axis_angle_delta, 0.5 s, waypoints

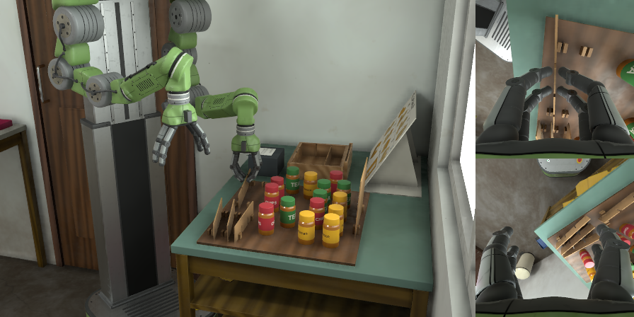R 452 -84 1021, 0 0 -100, 0 100 0, 126, tips 18 -74 147, 18 74 147, -18 74 147, -18 -74 147. L 380 201 861, -1 0 -100, 74 68 0, 8, tips 18 12 147, 18 -11 147, -18 -12 147, -18 12 147. Base. Camera 1670 -800 1502, -75 57 -33, 60 80 -2

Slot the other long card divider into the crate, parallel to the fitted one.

right position: -0.1 0.0 0.0
left position: 0.0 0.0 -0.7; rotation: 0.06 -1.00 0.04 0.3; gripper: 0.0; thumb: 0.0 -1.6 -0.7; index: 0.0 2.2 -1.0; middle: 0.0 2.3 -0.9; ring: 0.0 -2.2 -0.9
base: 0.0 0.0 0.0
